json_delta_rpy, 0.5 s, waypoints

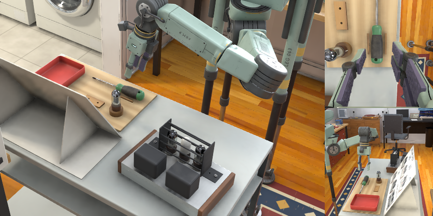R 530 -252 119, -2 -24 -97, -100 10 0, 46. Base. Camera 1631 356 1037, -69 -32 -65, -45 89 4

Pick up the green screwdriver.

{"arm": {"position": {"x": 5.3, "y": -2.7, "z": -82.2}, "rotation": {"roll": -0.1, "pitch": 0.0, "yaw": 0.0}}, "base": {"forward": 0.0, "left": 0.2, "turn_left": 0.0}}
